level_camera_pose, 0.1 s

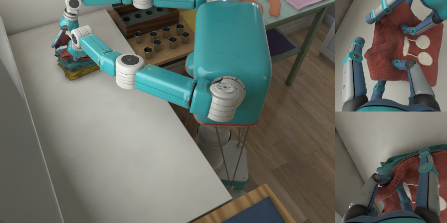R -461 914 1125, -35 93 -11, 80 24 -55, 2, tips 0 -5 123, 78 0 121, 0 11 123, -83 0 119. L -402 909 1020, -41 81 42, 8 -43 90, 2, tips 0 11 122, 75 0 122, 0 -4 124, -85 0 117. Base. Camera 1799, 1 79 61, 100 -1 0
R385729531465593489580524445002t500500500i500500500m500500500r500500500 L400727505459581542508457590002t500500500i500500500m500500500r500500500 B500500500

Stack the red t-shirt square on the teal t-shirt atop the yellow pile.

R384729531464593489580525445000t500524482m500467474r498500498 L399728505458581541508458590000t500477485m500534467
